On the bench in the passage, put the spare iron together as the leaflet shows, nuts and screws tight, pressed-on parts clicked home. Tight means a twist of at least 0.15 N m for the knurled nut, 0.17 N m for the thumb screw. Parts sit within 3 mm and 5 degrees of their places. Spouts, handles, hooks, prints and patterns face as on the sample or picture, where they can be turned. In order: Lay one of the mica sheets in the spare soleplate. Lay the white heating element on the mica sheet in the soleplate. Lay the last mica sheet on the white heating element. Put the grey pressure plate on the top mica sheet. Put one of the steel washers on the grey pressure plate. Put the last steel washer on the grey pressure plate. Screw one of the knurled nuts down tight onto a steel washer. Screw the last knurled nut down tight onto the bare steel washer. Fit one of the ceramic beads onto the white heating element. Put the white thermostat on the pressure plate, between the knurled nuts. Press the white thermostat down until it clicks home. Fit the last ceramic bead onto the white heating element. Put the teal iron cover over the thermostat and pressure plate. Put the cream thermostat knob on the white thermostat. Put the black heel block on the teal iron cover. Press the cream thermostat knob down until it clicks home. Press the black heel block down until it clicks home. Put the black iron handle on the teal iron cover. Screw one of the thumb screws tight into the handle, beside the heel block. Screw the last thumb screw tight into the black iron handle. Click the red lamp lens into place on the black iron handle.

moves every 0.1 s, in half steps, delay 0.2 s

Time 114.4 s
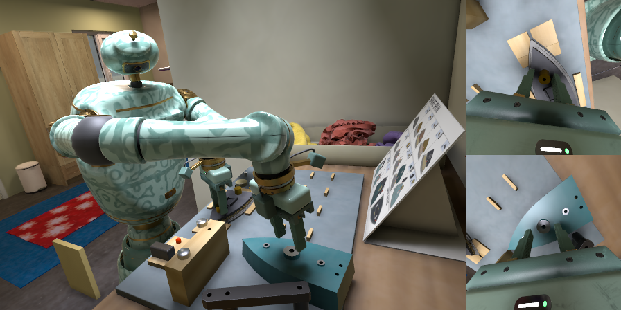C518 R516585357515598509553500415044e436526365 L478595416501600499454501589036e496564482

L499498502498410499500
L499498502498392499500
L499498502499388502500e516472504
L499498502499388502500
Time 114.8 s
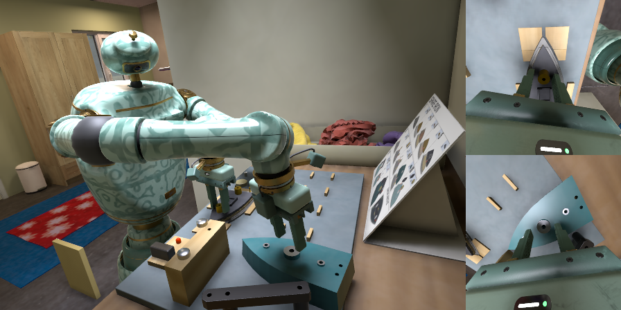C518 R516585358515598509553500415044e436526365 L478595416501600499420502559036e498560483

L497500501500388500500
L497498501500388500500
L498498499500390500500
L500498500500390500500e509472499
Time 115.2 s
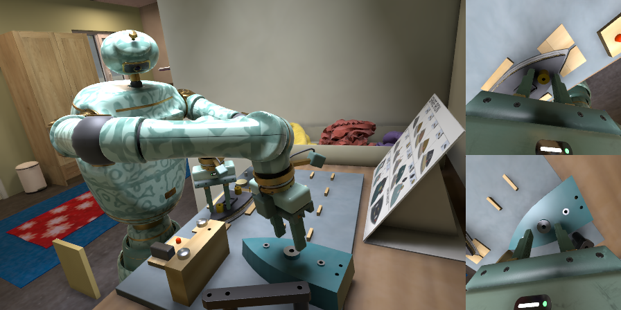C518 R516585358515598509553500415044e436526365 L477595416501600499402501479036e501553483

L499498502500388500500
L499500502500388500500
L498498499500390500500
L498498499500390500500
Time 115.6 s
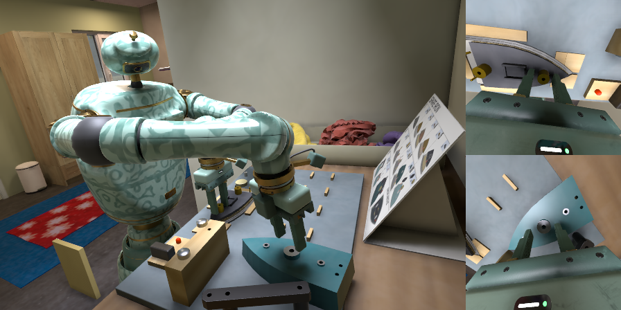C518 R516585358515598509553500415044e436526365 L477595416501600500451500413036e503546483

L498498499500388500500
L500498500500388500500
L500498500499388502500
L500498500498388499500
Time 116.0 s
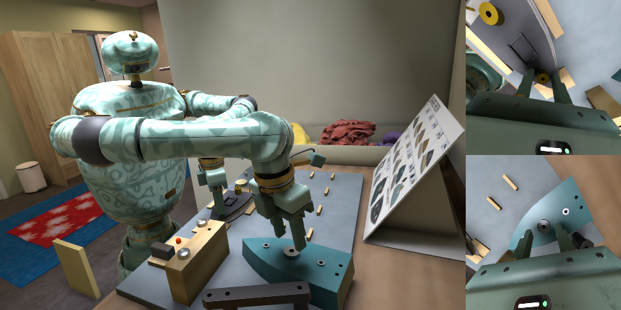C518 R516585358515598509553500415044e436526365 L477595416500600500533500406036e504538483

L500498500500388500500
L500498500500388500500
L500498500500388500500
L499498502499390502500
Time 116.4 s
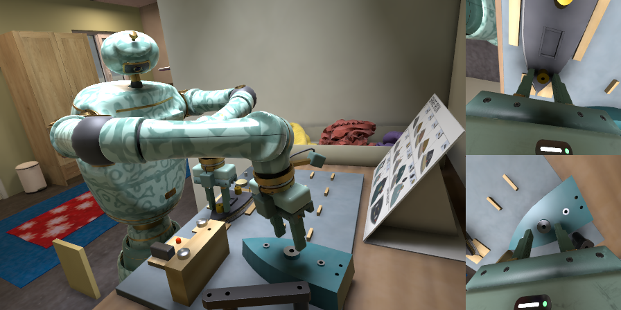C518 R516585358515598509553500415044e436526365 L477595415500600499593500463036e504530482

L500498500499390502500
L500498500500388500500
L500498500500388500500
L499498502500390500500
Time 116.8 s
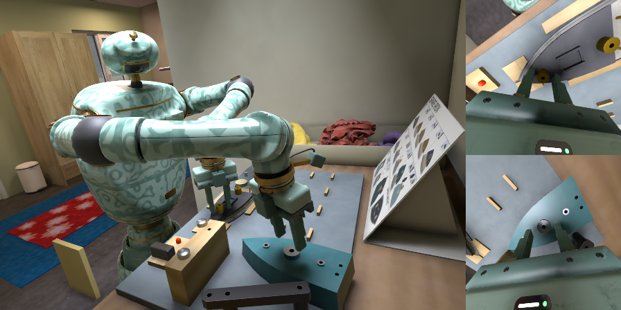C518 R516585358515598509553500415044e436526365 L478595415500600499589501545036e502522482

L499498502500390500500
L499498502500390500500
L499498502500398500500
L499498502498436499500
